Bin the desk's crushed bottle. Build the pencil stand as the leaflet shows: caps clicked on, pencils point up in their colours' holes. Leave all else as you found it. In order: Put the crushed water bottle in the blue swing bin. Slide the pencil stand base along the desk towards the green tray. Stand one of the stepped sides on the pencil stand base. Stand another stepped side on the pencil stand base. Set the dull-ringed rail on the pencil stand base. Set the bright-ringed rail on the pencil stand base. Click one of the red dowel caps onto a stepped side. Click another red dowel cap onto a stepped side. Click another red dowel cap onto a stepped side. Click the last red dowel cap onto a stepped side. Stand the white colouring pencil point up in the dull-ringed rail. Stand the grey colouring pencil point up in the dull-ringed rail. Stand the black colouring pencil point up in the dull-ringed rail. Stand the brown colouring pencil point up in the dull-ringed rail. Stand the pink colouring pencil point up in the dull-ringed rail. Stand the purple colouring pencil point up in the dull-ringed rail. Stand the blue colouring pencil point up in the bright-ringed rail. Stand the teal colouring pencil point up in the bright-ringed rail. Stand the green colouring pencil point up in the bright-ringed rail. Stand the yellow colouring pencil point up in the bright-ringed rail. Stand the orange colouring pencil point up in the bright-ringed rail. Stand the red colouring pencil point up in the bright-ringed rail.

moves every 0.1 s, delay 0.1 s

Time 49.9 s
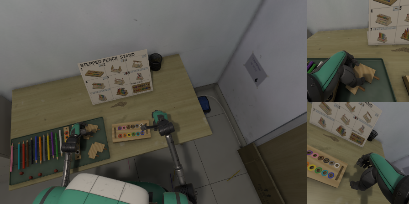C565 R505766345483599498486500599052t515514624i521580625m504581625r488582622l473583611e543758253 L404789344540586531561500421012t516475623i517439623m506456565r490460558l479460553e397762225

R481459504507476512500t500510500i500488500m500488500r500488500l499497498 L532459504490502483500t500491498i500509498m500499498r499499499l500499499
R481457505507474513500t500509500i500496500m500495500r500493500l499494499 L541460505487503478500t499506502i498492503m500500510r500500508l500501508
R488472503504483509500t500501500i500496500m500495500r500495500l500489500 L529475503490502484500t499503502i498494503l500501508
R495489501t500502500i500497500m500496500r500497500l500495500 L512490501t499502502i499495503
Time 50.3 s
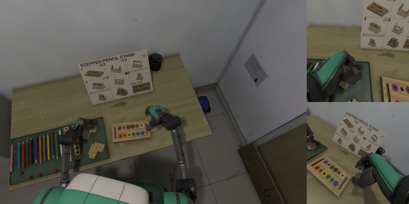C565 R498751347469595499459487590029t515525624i521568625m504569625r488569622l472577609e543755259 L416774345558579520557479421002t516467622i517445622m506456565r490459559l479460553e399763235

R499498499500499501500t500499500i500499500m500499500l500495500 Lt500496501
Rt500505499i500498499m500499499 Lt500495500i500503500
Rt500501500i500499500m500499500 Lt500494500i500504500
Rt500501500m500499500 Lt500494500i500504500
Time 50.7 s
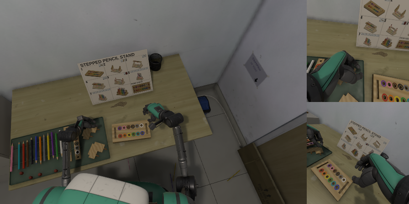C565 R496748347466594499454485587024t515528624i521566625m504567625r488566622l472569609e543755261 L419771345563576517555472421004t515467624i516441625m506456574r490459566l478461560e400763239

R500500500t500504499i500498500m500498500 Li500504500
Rt500499500i500501500m500501500 Lt500495500i501504500
Rt500503500i500499500m500499500 Lt500495500i501504500
Rt499499501i500501500m500500501 L500500499500500501500t500503500i500497500
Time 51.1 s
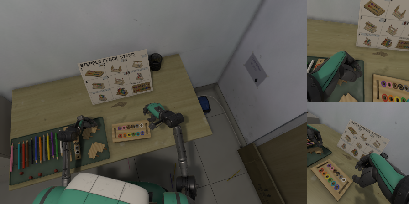C565 R496749347466594499454485587022t515529623i521565625m504566625r488566622l472568609e543755261 L419771345563576516555472421000t515461625i516445625m506456574r490459566l478461560e400763239

Rt500501500i500499500m500499500 L497503499500500504500t500511500i499489500
Rt500499500i500500501 L493506499500500507500t500516500i498484500
Rt500499500 L488509499500499511500t500518500i499482500
Rm500501500 L486511499500499514500t500518500i499482500
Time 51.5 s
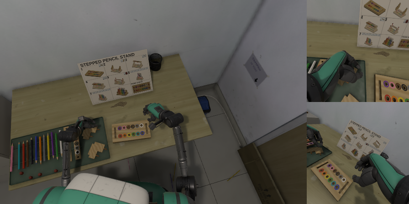C565 R496749347466594499454485587021t515529624i521565626m504565625r488566622l472568609e543755261 L417773345557581517557476421012t515472625i515434625m506456574r490459566l478461560e399762238

Ri500500499 L486513498500499515500t500514500i500487500
L485513498500499515500
L485513499500500515500i500497500
L486512499500500515500
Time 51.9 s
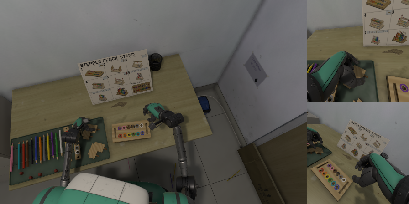C565 R496749347466594499454485587022t515528624i521565625m504566625r488566622l472568609e543755261 L411778344540590517561488422035t515488625i515419625m506456574r490459566l478461560e396762236

L488511499500499513500
L491508499500499510500
L494505499500500506500
L496503499500500504500t500502500i500497500
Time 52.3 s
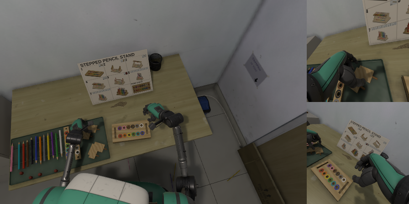C565 R496749347466594499454485587022t515528624i521565625m504566625r488566622l472568609e543755261 L405783344523596518563499422037t515489625i515418625m506456574r490459566l478461560e394761235

Lt500505500i500495500
hold
hold
hold
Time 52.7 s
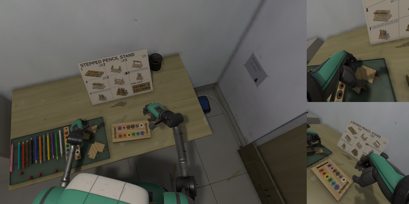C565 R496749347466594499454485587022t515528624i521565625m504566625r488566622l472568609e543755261 L404784344520596518563501422044t515494625i515413625m506456574r490459566l478461560e394761234

hold
L500511500
L500521500
L501522500
L500516500
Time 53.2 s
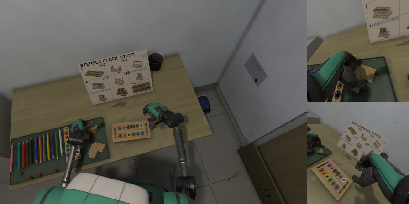C565 R496749347466594499454485587022t515528624i521565625m504566625r488566622l472568609e543755261 L404789344520596517563501422044t515494625i515413625m506456574r490459566l478461560e394761233

L500509500
hold
Lt500496500i500505500
hold
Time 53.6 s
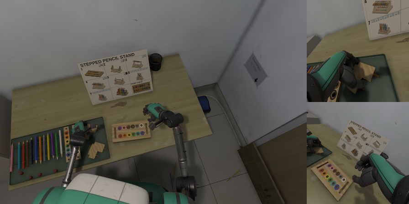C565 R496748347466594499454485587022t515528624i521565625m504566625r488566622l472568609e543755261 L404793344520596517563501422044t516494625i515413625m506456574r490459566l478461560e395762233

L500502500500500500500
Lt499496500i500505500
Li500505500
Li500505500
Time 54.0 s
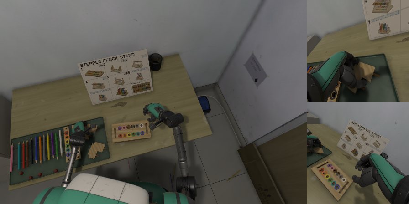C565 R496749347466594499454485587022t515528624i521565625m504566625r488566622l472568609e543755261 L404793344520596517563500422040t516493625i515420626m506456574r490459566l478461560e395762233

Li500505500
Lt500496500i500505500
Lt499500500i500505500
Lt500496500
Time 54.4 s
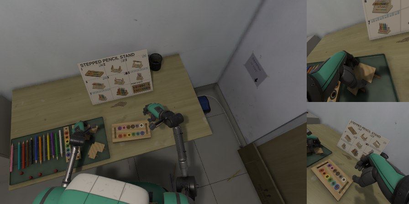C565 R496748347466594499454485587022t515528624i521565625m504566625r488566622l472568609e543755261 L404793344520596517563501422038t516494624i515426626m506456574r490459566l478461560e395762233

Lt500488499i501509498m500500498r500500498l501500498
Lt500481499i502515497m500500497r500500497
Lt500480499i502515497m500500497l501500497
Lt500478498i502516496m500500497r499500497l501500497
Lt500479498i501516496m500500497r499500497
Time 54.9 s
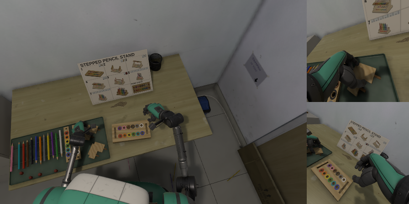C565 R496748347466594499454485587022t515528624i521565625m504566625r488566622l472568609e543755261 L404793344520596517563501422035t516492624i516428625m506456571r491459563l479461557e395762233

Lm500500497l500500498
Lm500500497r500500497l500500498
R498500501502497501500 L500500501
R494500502506492503500 L500497501m500500497r500499497l500499498
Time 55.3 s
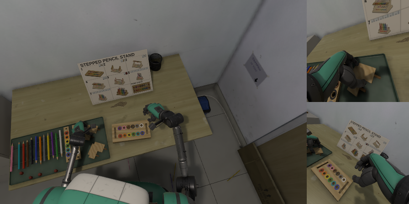C565 R496748347466594499453483587022t515528624i521565625m504566625r488566622l472568609e543755261 L404793344520596517563500422035t516492624i514428625m506456567r490460559l479461554e395762233

R489500503511486505500 L500489501
R485500503514481507500 L501479500m500500497r500499498l500499498
R484500503516478508500 L510473502500501495500e498499510
R484500504517477508500 L525472507498503486500
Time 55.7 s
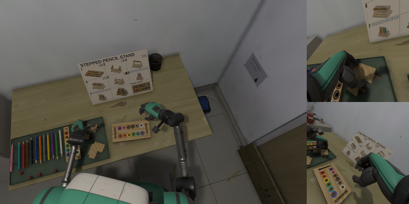C565 R490748349457590507435464567022t515528624i521565625m504566625r488566622l472568609e543755260 L406785344523596517563499422035t515491624i514427625m507456564r490459557l478459552e394761235

R483501505517477508500e499496507 L539475512498504479500m500499499r500499499l500499499
R483501505517477508500e501494511 L548479515498505474500
R484501505517477508500e497493514 L552482516497506472500e510499525
R484501505517477508500e496491518 L553483516497507471500e501496525
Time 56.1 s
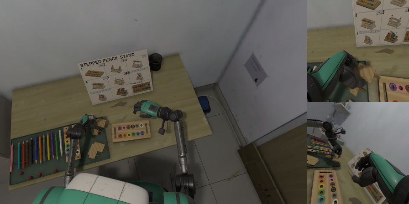C565 R483748351445583512425445536022t515528624i521565625m504566625r488566622l472568609e543754263 L423777349551585512555479419035t515491624i514427625m506455563r490458556l478458551e399762242

R484500504515480507500e498489518 L553483516498506471500e502496523
R488500503512485506500e500490515 L554484515498506471500e503496521
R493500502508490504500e502491511 L548485513498505474500e502495518
R497500501505494502500e503493508 L537489510498504480500e499495514
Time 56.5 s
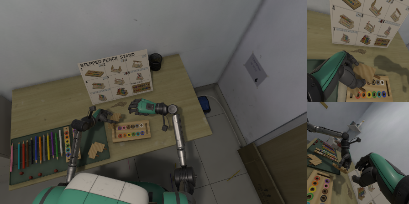C565 R477748353434574512426433503022t515528624i521565625m504566625r488566622l472568609e542749271 L449768355584555502531456416035t515491624i514427625m506455563r490458556l478458551e401760254

R498500500503497501500 L525493507499502487500e499497509
L514496504499501492500
R499500500500499500500 L507498502500501495500
L503499501
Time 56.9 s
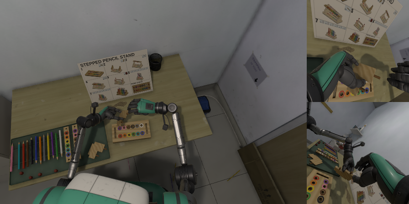C565 R476748353433573512426433498022t515528624i521565625m504566625r488566622l472568609e542748272 L457765357590543499522451416035t515491624i514427625m506455563r490458556l478458551e401759257

L501500500500500499500
L500500500
hold
hold
R491511502500499501500
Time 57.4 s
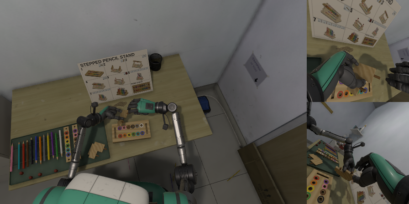C565 R476748353433573512426433498022t515528624i521565625m504566625r488566622l472568609e542748273 L458765358591542499522451416035t515491624i514427625m506455563r490458556l478458551e402759257

R481521505e493498505
R474527505499499501500e496495507
R475527504e498495507
R479523503e494497505
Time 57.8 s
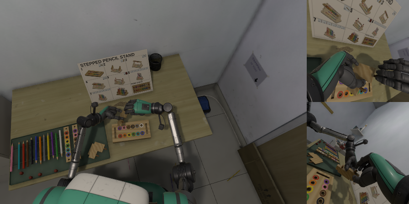C565 R470755355432573510427432498022t515528624i521565625m504566625r488566622l472568609e540747274 L457765358591542499522451416035t515491624i514427625m506455563r490458556l478458551e402759257

R484518502
R489511501
R493506500
R498502500
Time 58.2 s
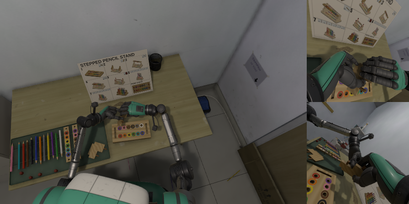C565 R462764356432572510427432498022t515528624i521565625m504566625r488566622l472568609e536746276 L457765358591542499522451416035t515491624i514427625m506455563r490458556l478458551e402759257

hold
hold
Rt500504500i500497500m500495500r500495500l500495500
hold
Ri500497500m500495500r500495500l500495500
